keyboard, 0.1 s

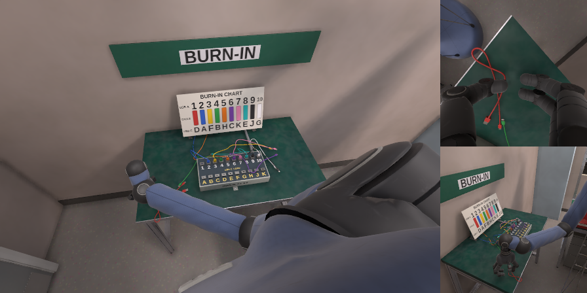R -325 916 427, -1 100 0, -76 -1 65, 20, tips 0 -22 159, 15 21 160, -15 20 160. Base. Head -35 50. Camera 953, 0 77 64, 100 0 0

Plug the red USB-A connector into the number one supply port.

-
